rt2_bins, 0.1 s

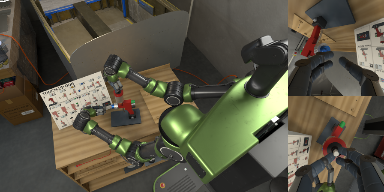R 604 234 1228, -13 -11 -99, -95 -27 15, 3, tips 0 -11 145, 12 12 147, -12 6 145. L 633 345 1075, 27 -80 -54, 86 45 -25, 11, tips 0 15 146, 12 -13 146, -12 -13 147. Base. Camera -84 457 2066, 52 -32 -79, -53 -85 -1

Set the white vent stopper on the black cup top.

0 128 128 128 128 128 128 248 128 126 128 128 130 128 128 128 128 128 128 128 128 128 128 232 128 128 128 128 128 128 128 128 128 128 128 128
